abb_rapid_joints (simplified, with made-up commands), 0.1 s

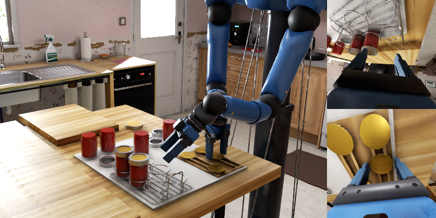R joints -44 11 95 0 -106 -46, 383 80 34, 0 0 -100, -100 -1 0, 72. L joints 2 26 84 25 -74 -36, 707 147 152, 56 -39 -73, 57 82 0, 77. Torso joints 835. Base. Camera 1476 1027 669, -62 -72 -30, -76 65 1
T_ROB_R: MoveAbsJ [-44.3,11.3,94.6,0.1,-105.9,-46.1], v10, fine, tool0;
T_ROB_R: g_MoveTo 72.4;
T_ROB_L: MoveAbsJ [2.0,25.8,83.9,24.9,-74.5,-35.7], v10, fine, tool0;
T_ROB_L: g_MoveTo 76.8;
Set_torso [835.3];
Set_base [0.0,0.0,0.0];

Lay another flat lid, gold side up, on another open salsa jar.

T_ROB_R: MoveAbsJ [-44.2,11.3,94.4,0.1,-105.7,-46.1], v20, fine, tool0;
T_ROB_R: g_MoveTo 60.4;
Set_base [0.1,0.2,0.0];
